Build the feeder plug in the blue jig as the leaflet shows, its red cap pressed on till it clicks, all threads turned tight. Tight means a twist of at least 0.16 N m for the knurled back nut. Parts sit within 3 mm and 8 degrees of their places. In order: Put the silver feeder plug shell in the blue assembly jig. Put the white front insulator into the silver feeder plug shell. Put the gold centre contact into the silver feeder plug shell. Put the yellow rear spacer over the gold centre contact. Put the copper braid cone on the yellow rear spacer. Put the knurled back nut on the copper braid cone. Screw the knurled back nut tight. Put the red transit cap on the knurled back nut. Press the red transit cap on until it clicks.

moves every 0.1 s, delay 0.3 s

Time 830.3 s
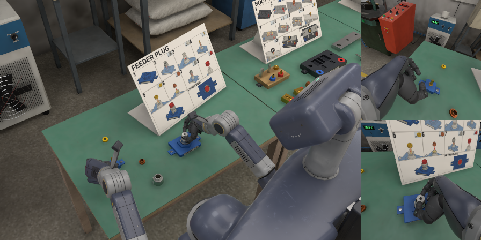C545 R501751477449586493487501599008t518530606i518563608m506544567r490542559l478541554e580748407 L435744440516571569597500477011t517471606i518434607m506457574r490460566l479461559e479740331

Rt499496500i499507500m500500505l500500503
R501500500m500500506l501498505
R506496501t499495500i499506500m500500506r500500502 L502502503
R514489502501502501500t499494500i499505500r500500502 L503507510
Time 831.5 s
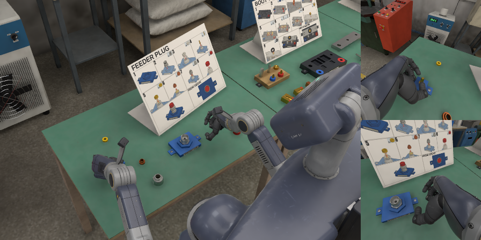C545 R524747482442581500499499600027t516518607i516576608m506544574r490541564l478539559e592751403 L437753451516571569597500477011t517471606i518434607m506457574r490460566l479461559e478740337

R551506510500508505500
R550507509500508505500r500500501 Lt500499500i500505500
R543506508500507505500 Lt500498500i500505500
R532504506501505503500 Lt500498500i500505500
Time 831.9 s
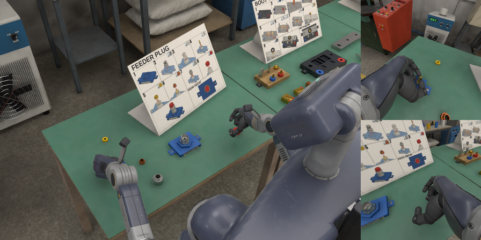C545 R546747487435576508512499599027t516518607i516576608m506544574r490541565l479539560e603752395 L437754452516570569597500477004t517466606i518439608m506457574r490460566l479461559e478740338

R520502503501503502500 Lt500499500i500503500
R509501501 Lt501499498i501502498m500500499
Lt501496497i501504496m500500497r500500498l500499498
Lt501493496i501506495r500500497l500500497
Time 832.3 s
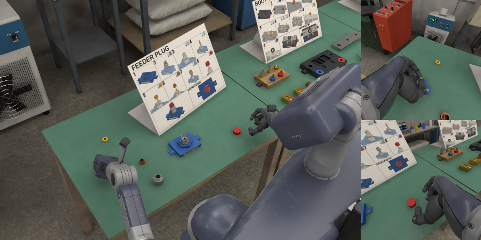C545 R565750491431571515522500598027t516518607i516576608m506544574r490541566l479539560e608751389 L437754452516571569597500477000t517465607i518443608m506457574r490460566l479461559e478740338

Li501506497m500500497
Lt501493497i502507497m500500497r500500497l501500498
Lm500500497r500500497l501499498
R500500498 Li501508496m500500497l501499498
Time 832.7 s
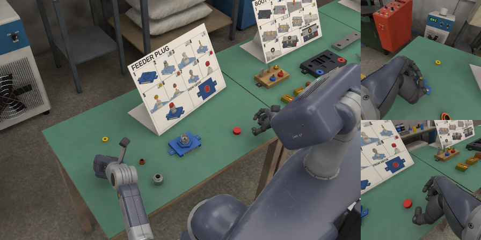C545 R567750492431570516523500597027t516518607i516576608m506544574r490541566l479539560e609751388 L437754452516571569597500477000t518465605i519444607m506457572r490460564l479461557e478740338

Lm500500497r500500497l500500498
R500500499 Lm500500497l500500498
hold
Lt501493497m500500497r500499498l500499498
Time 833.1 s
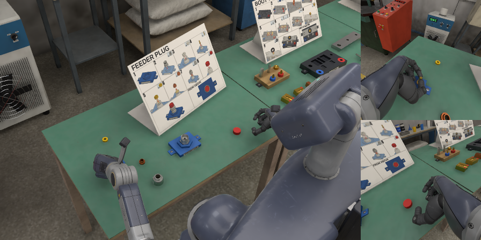C545 R567750491431570516523500597027t516518607i516576608m506544574r490541566l479539560e609751388 L437754452516571569597500477000t518464605i520444608m506457569r490460561l479460555e478740338

hold
Rt500499504i499503506
Rt501491513i498512514 Lm500499499r499499499l500499499
Rt501481517i499523516
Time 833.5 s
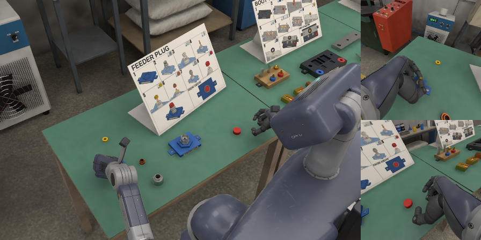C545 R566750491431570516523500597027t516518607i516576608m506544574r490541566l479539560e609751388 L437754452516571569597500477000t517464606i519444608m506457565r490460559l479460553e478740338

Rt499474512i500525509
Rt501479504i501516502 Lm500499499r500499499
Rt499489500i501506499
Rt499495499
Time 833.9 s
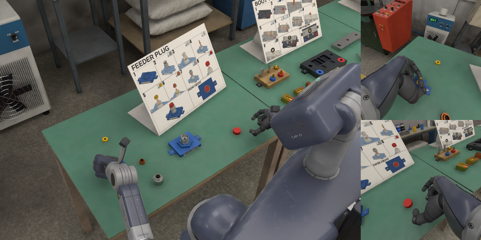C545 R566750491431571516523500597042t517509619i514589622m506544574r490541566l479539560e609751388 L437754452516571569597500477000t517464606i519444608m506456563r490459557l478459551e478740338

hold
hold
hold
hold
hold
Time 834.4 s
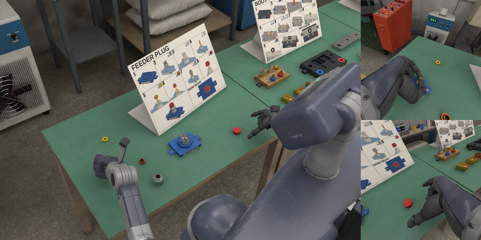C545 R566750491431571516523500597072t515488623i515605624m506544574r490541566l479539560e609751388 L437754452516571569597500477000t517464606i519444608m506455562r490458556l478458551e478740338

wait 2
Rt500501500i500498501
Rt500509502i500485502 L501494499
Rt500511501i500483501 L501487499e492495501
Rt500515501 L504478500e489492503
Rt500512500i500490500 L510474502
Rt500511500i500487500 L526479507500502500500
Rt500512500 L542488511499504500500
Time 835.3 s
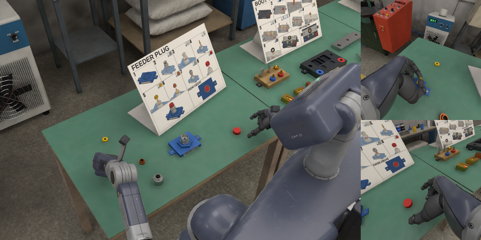C545 R566750491431571516523500597055t515497625i515590625m506544574r490541566l479539560e609751388 L437751452516571569597500477000t517464606i519444608m506455562r490458556l478458551e477740338

Rt500512500i500495500 L549492513500504501500e505503512
Rt500501500i500498500 L550493514500504500500e504502513
Rt500504499i500493499m500500499r500500499l500500499 L550493514500504500500e504501515
Rt500502500i500499500m500500501r500499500l500500499 L550494513500504500500e504500517
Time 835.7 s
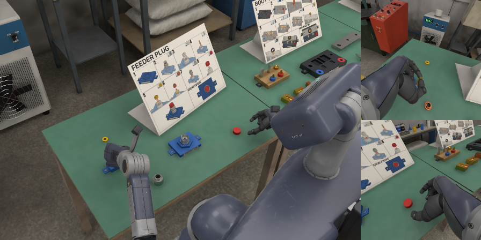C545 R566750491431571516523500597034t515511625i515577625m506544574r490541566l479539560e609750388 L451743456518571568597500474000t517464606i519444608m506455562r490458556l478458551e476739342

Rm500500501l501500500 L551495513500505500500e504499518
Rt500503500i500499500m500500501l501500500 L551496514500505500500e505498520
Rt500501500i500501500 L549497513500504500500e505497521
Rr500501500 L545498512500504500500e504497521
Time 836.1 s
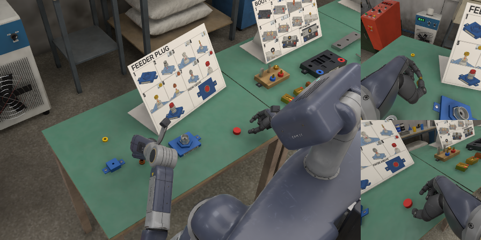C545 R567750491431571516523500597027t515516624i515574625m506543574r490540566l479539559e609751388 L473740462522571567595500468000t517464606i519444608m506455562r490458556l478458551e478739348

L536499509501503500500e504497517
L525499506501502500500
L513499502
L504499500
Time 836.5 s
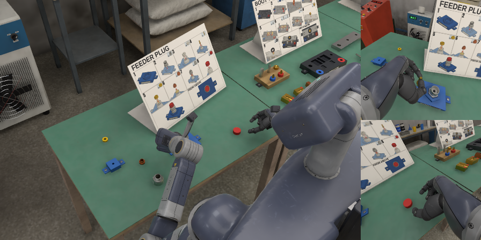C545 R567750491431570516523500597027t516518624i515575625m506543575r490540566l479539559e609750388 L494740468526571565593500462000t517464606i519444608m506455562r490458556l478458551e480738357

Lt501494498i502509495r500499499
hold
hold
hold
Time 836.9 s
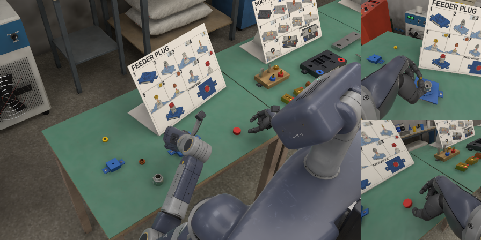C545 R567750491431570516523500597027t516518624i515576625m506543575r490540566l479539559e609750388 L499739470527571565592501461000t517464606i519444608m506455562r490458556l478458551e481738360

hold
L499500498
hold
hold
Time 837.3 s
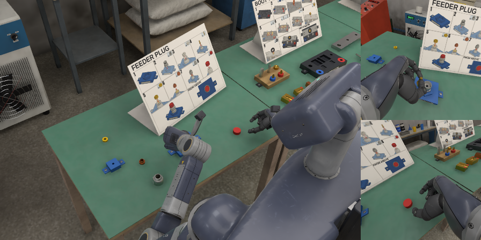C545 R567750491431570516523500597027t516518624i515576625m506543575r490540566l479539559e609750388 L499739470527571565592501461000t518465606i520445608m506455562r490457556l478458551e481738360

hold
L504500508501500499500
L507501517502500498500
L508503519503500498500
L507506516503500499500
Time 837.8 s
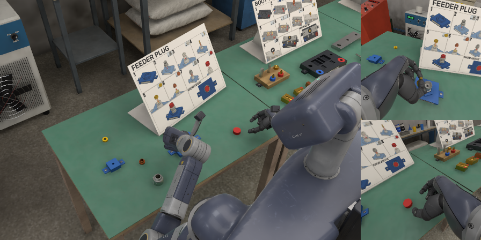C545 R567750491431570516523500597027t516518624i515576625m506543575r490540566l479539559e609750388 L498740469527571565592501461000t518465606i520445608m506455562r490457556l478458551e481738360

L504509509
L501511502
L501513498501500500500
L500513498e501504494
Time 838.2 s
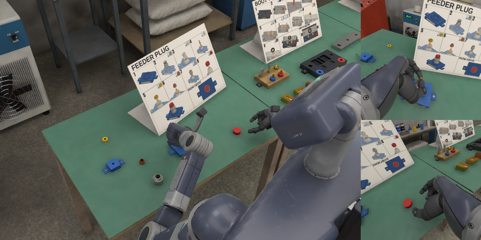C545 R567750491431570516523500597027t516518624i515576625m506543575r490540566l479539559e609750388 L502741477529568568592500461000t518465606i520446608m506455562r490457556l478458551e482736365

L500512499
L500511499
L500507499
hold
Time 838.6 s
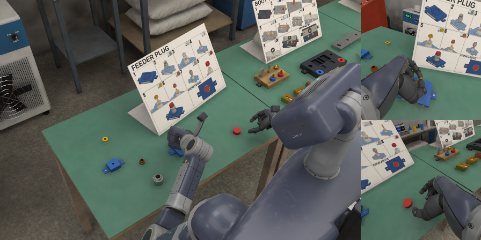C545 R567750491431570516523500597027t516518624i515576625m506543575r490540566l479539559e609750388 L502747478529567568592500461000t518465606i520446608m506455562r490457556l478458551e484738363

hold
L500498499t501494498i500506496
Lt500498500i500502499
L500498499t500501500i500499500
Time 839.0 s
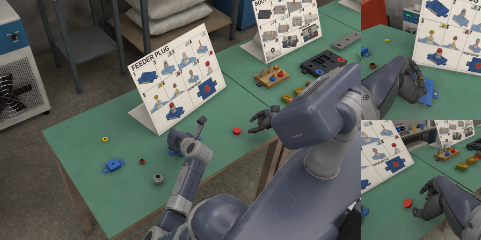C545 R567750491431570516523500597027t516518624i515576625m506543575r490540566l479539559e609751388 L502750478529567568592500461000t518465606i520445608m506455562r490457556l478458551e484739362

L499496498
L494489494t500502500i500498500
L486483491499499500500t500503501i500497500
L470487493497498501500t500508500i500490499m500501502r500501502l500501501
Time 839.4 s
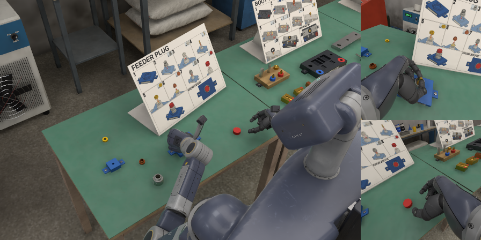C545 R567750491431570516523500597027t516518624i515576625m506543575r490540566l479539559e609751388 L502750478529567568592500461001t517466607i519444608m506455562r490457556l478458551e484739362

L455494497495497502500t499512499i498486499m500501507r500501504l500501503e482490498
L447499499494497502500t499508499m500502508r500503504l500501503e480487498
L446500499494497502500m500501507r500501506l501501505e481487499
L446502499494497502500m500500505r500501503l500501504e483488500
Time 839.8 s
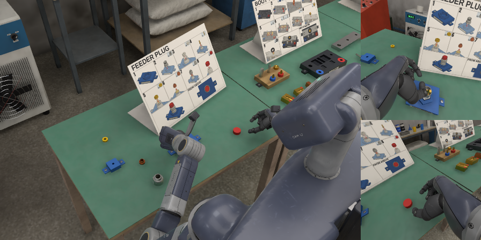C545 R567750491431570516523500597027t516518624i515576625m506543575r490540566l479539559e609751388 L492745476527569567593500463010t517471607i519438608m506455563r490458557l478459551e482738361

L447503500495496502500m500500504r500500503l500500503e484487501
L447504500495496502500r500500502l500500502
L447506500494497502500r500500502
L448507500494497502500r500500502l501500501
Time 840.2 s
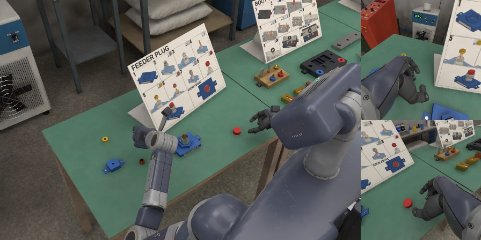C545 R567750491431570516523500597027t516518624i515576625m506543575r490540566l479539559e609751388 L468746475521576561595499468020t516477606i517429607m506457572r490460562l478460557e474733361

L447508500495496502500r500500502l501500501
L449509500495496502500e488482508
L452509500495497502500l500501501e489481510
L462507499496497502500e493485510
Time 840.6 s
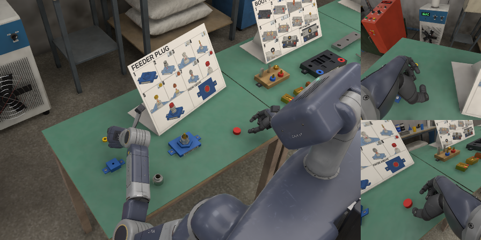C545 R567750491431570516523500597027t516518624i515576625m506543575r490540566l479539559e609750388 L444749476517582555596499472020t516477606i517429607m506457574r490460565l479460558e468726362

L475504499498498502500
L488501500
L497500499
hold
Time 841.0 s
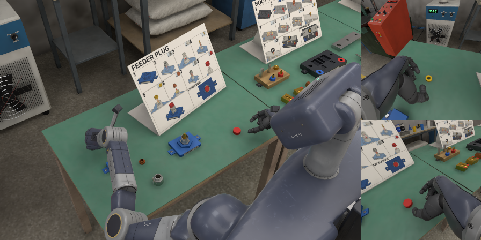C545 R566750491431571516523500597027t516518624i515576625m506543575r490540566l479539559e609750388 L424753475512585550597500477020t516477606i517429607m506457574r490460566l479461559e463719366

hold
hold
hold
L501499500
hold
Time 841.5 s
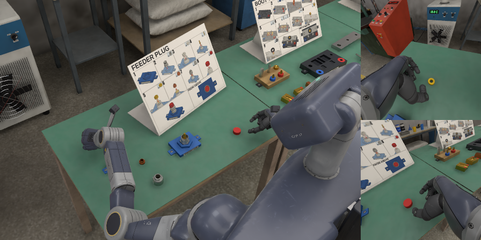C545 R567750491431571516523500597027t516518624i515576625m506543575r490540566l479539559e609750388 L422754475512586550597500477020t516477606i517429607m506457574r490460566l479461559e463718367

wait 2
L502505504
L503511509
L505516513
L505517514
L504515512
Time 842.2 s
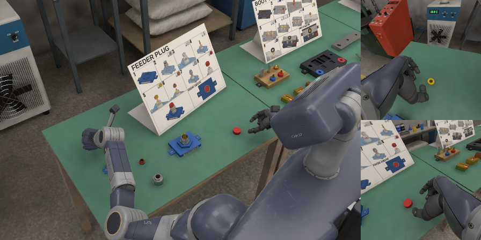C545 R567750491431570516523500597027t516518624i515576625m506543575r490540566l479539559e609750388 L423755476512586550597500477020t516477606i517429607m506457574r490460566l479461559e463718368

L503511509t501496500i500504500
L502506504t501495500i500505500
L501503500
Li500505500
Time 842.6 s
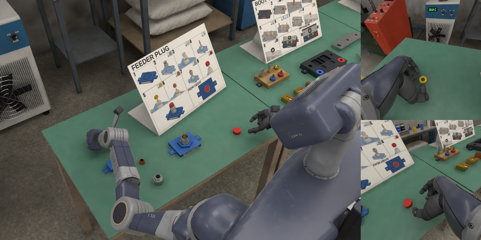C545 R567750491431571516523500597027t516518624i515576625m506543575r490540566l479539559e609750388 L424762482512586550597500477020t516477606i517429607m506457574r490460566l479461559e466717374

Li500505500
Lt500499500
Lt500497500i500502500
Lt500499500
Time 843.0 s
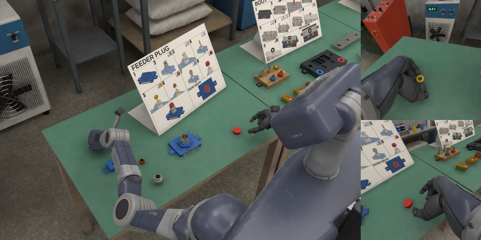C545 R567750491431570516523500597027t516518624i515576625m506543575r490540566l479539559e609750388 L425764484512586550597500477012t518473606i517434608m506457574r490460566l479461559e468717376

L501494499t500499499i501503499
L502488499t500497498i501505497m500500497r500500497l501499498
L508482498i501504498
L518480496500501500500t500497499i500504499m500500497r500500497l501500497
